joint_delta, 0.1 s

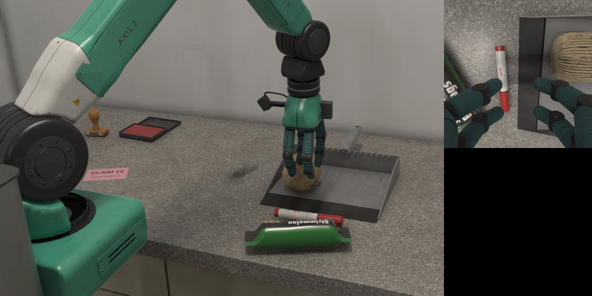R joints 27 43 98 1 38 -30, 521 -232 106, 2 0 -100, 100 4 2, 34, tips 19 -25 146, 18 25 147, -18 25 146, -18 -25 146. Torso joints 929. Camera -531 -587 637, 82 41 -40, 42 -90 -7

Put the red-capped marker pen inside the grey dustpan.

R521512533489462478489t500505499i500492498m500492498r500508498
